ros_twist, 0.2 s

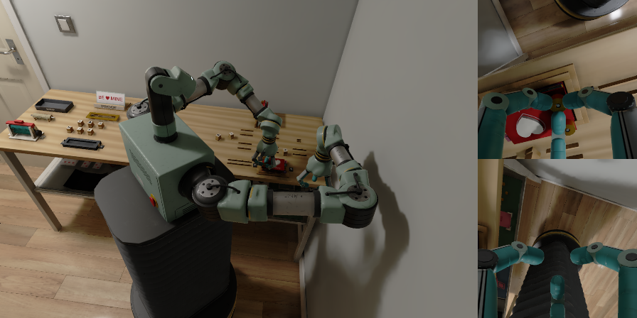R 470 -255 165, 0 0 -100, -84 -54 0, 36, tips 0 -26 133, 23 13 133, -22 13 133. L 491 24 35, 0 0 -100, -84 54 0, 15, tips 0 16 133, 12 -8 133, -15 -7 133. Base. Camera -231 -637 990, 47 55 -69, 79 -61 5

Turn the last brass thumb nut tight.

right_twist: {linear: {x: 0.000, y: 0.000, z: 0.000}, angular: {x: 0.00, y: 0.00, z: 0.00}}
right_gripper: {position: 0.036}
right_thumb: {thumb_x: 0.000, thumb_y: 0.000, thumb_z: 0.000}
right_index: {index_x: 0.000, index_y: 0.000, index_z: 0.000}
right_middle: {middle_x: 0.000, middle_y: 0.000, middle_z: 0.000}
left_twist: {linear: {x: 0.002, y: 0.001, z: 0.000}, angular: {x: 0.00, y: 0.00, z: 0.00}}
left_gripper: {position: 0.001}
left_thumb: {thumb_x: 0.000, thumb_y: 0.000, thumb_z: 0.000}
left_index: {index_x: 0.000, index_y: 0.000, index_z: 0.000}
left_middle: {middle_x: 0.000, middle_y: 0.000, middle_z: 0.000}
cmd_vel: {linear: {x: 0.000, y: 0.000}, angular: {z: 0.00}}
